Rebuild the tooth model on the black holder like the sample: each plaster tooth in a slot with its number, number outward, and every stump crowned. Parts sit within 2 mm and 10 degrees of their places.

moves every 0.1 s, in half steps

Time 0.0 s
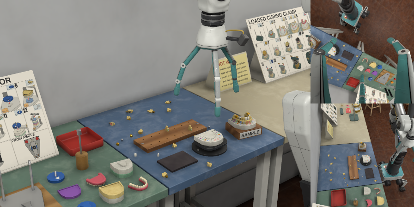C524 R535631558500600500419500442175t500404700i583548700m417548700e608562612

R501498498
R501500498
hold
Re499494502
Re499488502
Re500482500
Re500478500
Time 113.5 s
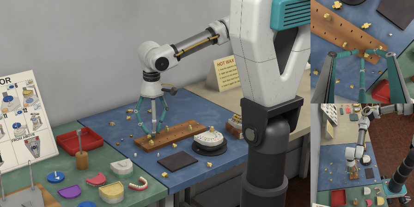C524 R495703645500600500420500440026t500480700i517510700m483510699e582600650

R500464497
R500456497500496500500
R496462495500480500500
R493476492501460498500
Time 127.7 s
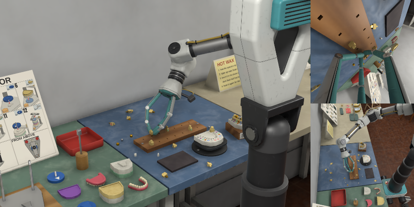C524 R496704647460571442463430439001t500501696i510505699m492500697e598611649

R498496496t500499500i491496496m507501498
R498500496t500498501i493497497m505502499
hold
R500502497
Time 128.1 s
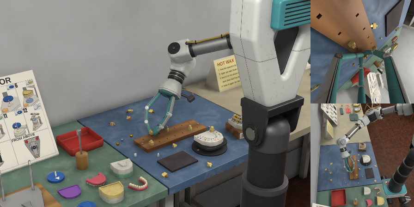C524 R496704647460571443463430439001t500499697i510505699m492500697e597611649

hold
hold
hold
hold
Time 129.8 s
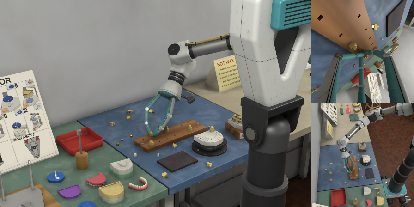C524 R496705647460571442463430439001t500499697i511505699m492501697e597612648

R498502496
Rt500501500i491497497m506500499
R499502494t500501499i490496496m507499498
R500498497t500502499i489495496m508499498
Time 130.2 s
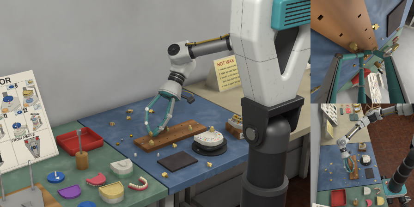C524 R496705647460571443464430439000t500500697i511505699m492501697e597612648

hold
hold
hold
hold
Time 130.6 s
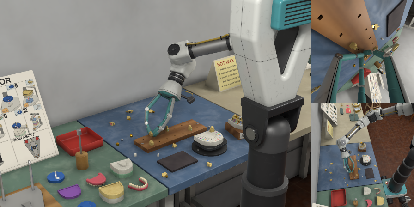C524 R496705647460571442464430439001t500501697i511504699m492501697e597612648

hold
Rt500500499i490496496m507499498
Rt500493501i495499498m501502500
Rt500484503i503503500m494507502
Rt500482503i506505500m491509502
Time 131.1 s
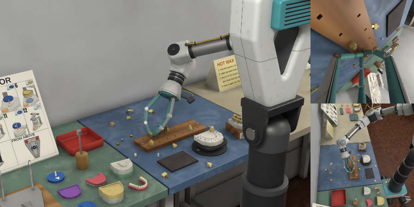C524 R495705647460571442464430439007t500496696i512506699m489506699e597612648

Rt500480504i507506501m491508502
Rt500480504i504503500m495503500
Rt500479505i501501500m499501500
Rt500477505
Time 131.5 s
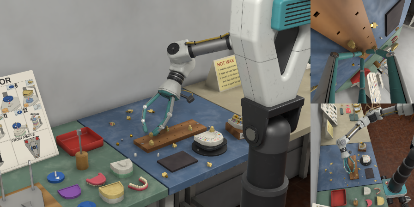C524 R495704646460571442464430439020t500491696i517510699m482510699e596611648

Rt500475505
R504506501505502496500t500474505
R504504501510506490500t500473506
R504502498519512482500t500472506
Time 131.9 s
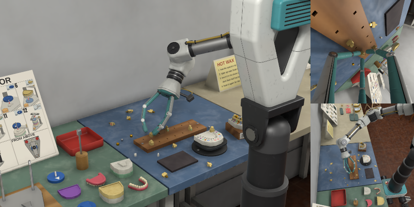C524 R495704646461574445461432437022t500488697i517510699m483510699e597611649

R504500495525516474500t500472506
R503496490532520467500t500472506
R502496487537524463500
R499496484539524461500
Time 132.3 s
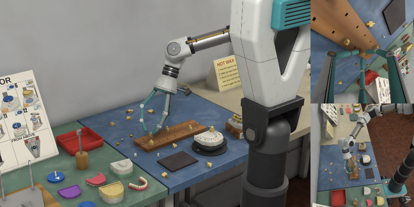C524 R495702646470588463443453433028t500479699i517510699m483511699e599604652

R499500484540526460500e457458511
R496502482540526460500e440464503
R496504482540526460500t500485503e426472495
R493506482539526461500t500490502
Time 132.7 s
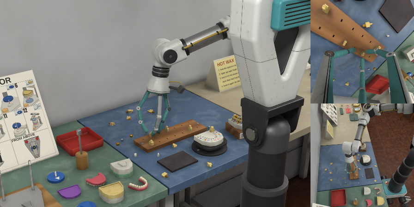C524 R495703646488598487426482435036t500468702i517510699m483511699e591597654

R492506487535522466500t500495501
R494504491524516478500t500500501
Rt500504500
R500498497t500507499
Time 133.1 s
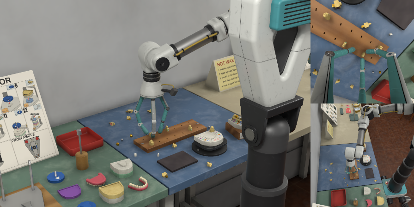C524 R495704645500600500420499440035t500468702i517510699m483511699e581596651

Rt500511498
R500498497501500498500t500510497
Rt500507498
hold
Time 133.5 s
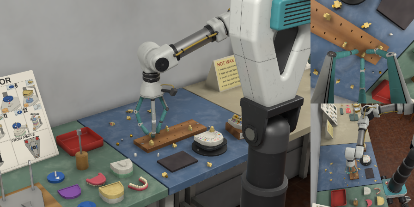C524 R495704645500600500420500440028t500480699i517510699m483511699e580596651

hold
R500488497
R500476497
R500462497
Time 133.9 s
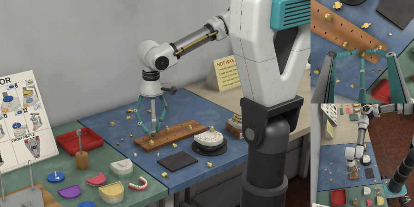C524 R495702645500600500420500440027t500480699i517510699m483511699e580595651

R498454499502498501500
R492456504504484505500
R482464511507466510500
R468478523514442518500e513480510
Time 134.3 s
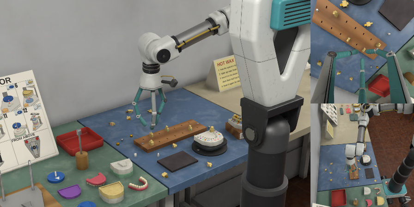C524 R493695647496600502427499432027t500480699i517510699m483511699e582592653

R455488534522422524500e516484509
R443496543530410527500e512490507
R438504546537404527500e509496504
R436508549544404525500
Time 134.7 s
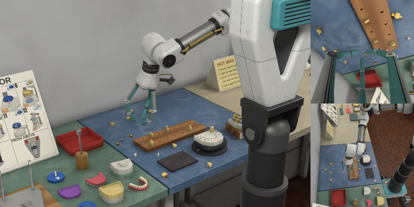C524 R483695655478597513469506405027t500480699i517510699m483511699e583590654

R436510549548404523500
R433512550553406519500
R433512550558408516500
R433514550562412514500
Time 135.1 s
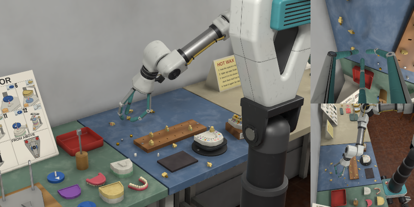C524 R471697665459588524519534408027t500480699i517510699m483511699e582591654

R436516549566414512500
R438522546570418510500
R441524543572424507500
R451530536565438506500
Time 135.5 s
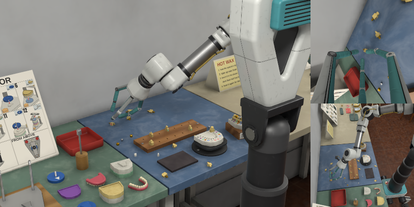C524 R459699674442575533552565445027t500480699i517510699m483511699e580597651

R464530525552454504500
R480524513533472502500
hold
hold
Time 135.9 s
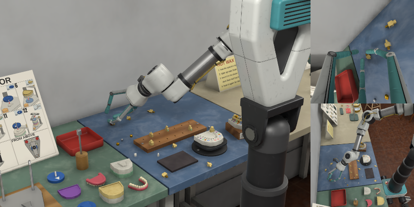C524 R456703677436568537559574467027t500480699i517510699m483511699e579605647

hold
hold
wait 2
R504508495
R509518492500498500500
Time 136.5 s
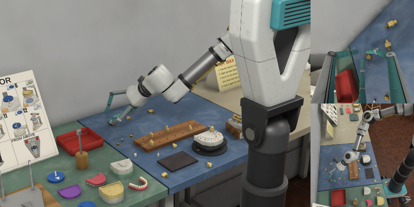C524 R455703677436567537558574467027t500480699i517510699m483511699e579605647

R512526491
R510524493
R506518495
R504512495
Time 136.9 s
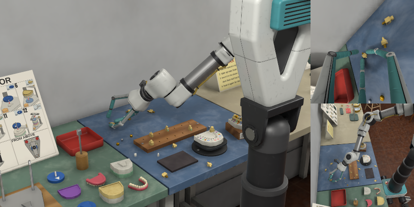C524 R457707676435567536559574467027t500480699i517510699m483510699e580609646

hold
hold
hold
Rt500503500i498501501m502501501
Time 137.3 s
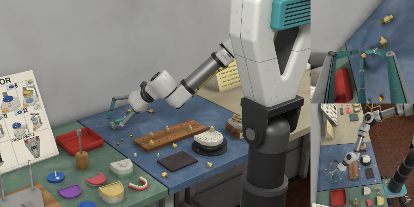C524 R457708676435567536559574467025t500480699i517507699m483508699e580609645

Rt500505500i496500501m504500501
Rt500505500i496500501
Rt500505500i495500500m505500500
Rt500505500i495499500m505500500
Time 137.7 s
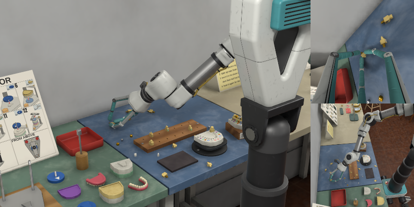C524 R457708676435567536559574467014t500487699i513505699m487505699e580610645

Rt500505500i495499500m505499500
Rt500505500i499502500m500502500
Rt500505500
Rt500505500
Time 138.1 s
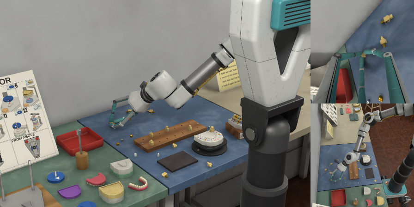C524 R457708676435567536559574467009t500494699i513505699m487505699e580610645

Rt500501500i497501500m502501500
Rt500503498i492498498m508498498
Rt500507496i487495495m513495495
Rm512495496
Rm513496496
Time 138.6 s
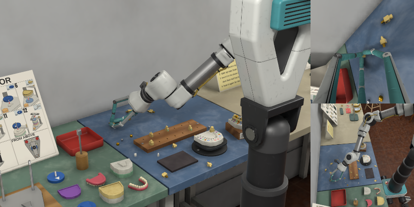C524 R457708676435567536559574467003t500498697i510502698m489504699e580610645

Rt500504499i489499497m512496496
hold
Ri489500497
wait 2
R498496499
R498494499
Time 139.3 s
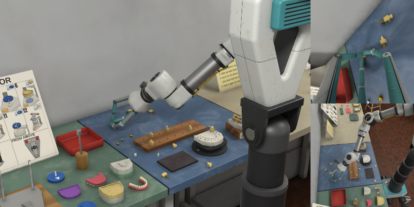C524 R457708676435567536559574467003t500498697i510502698m489504699e580610645

R500488497
R501482496499500502500
R506470495492502501500t500502499i488498496m512495496
R516458492480508503500t500503499i489495496m511497497
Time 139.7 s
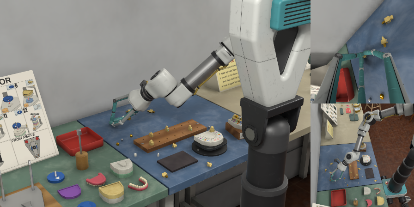C524 R458706676435567535558574466002t500500697i509505699m489502698e581608646

R533452482458518503500
R552452471435528504500
R570460463419536502500
R581468455411540499500
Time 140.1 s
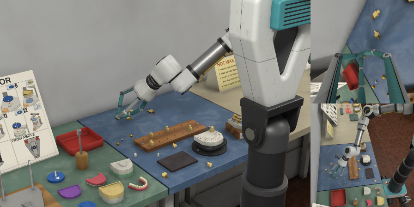C524 R465699671437574522550561438001t500500697i509505699m490501698e588597653

R586476452408542493500
R583482452411542489500
R566488465431534489500
R545492476454524491500
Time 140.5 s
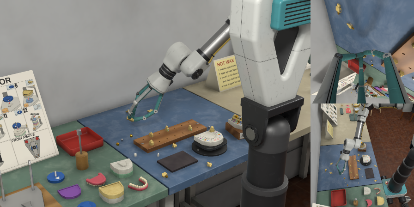C524 R478697662441581497533521408001t500500697i509504699m490501698e593581658

R529494484470516493500
R522494484478510493500
R519496484480510493500
R516496495484512495500
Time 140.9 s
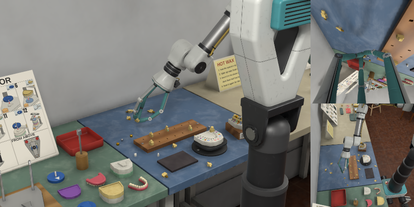C524 R483696660443582489526505404001t500500697i509504699m490501698e588571658

R517496498485512494500
R521496488482510494500e528516506
R521496478480508493500e541530508
R539498464462514487500e572554511
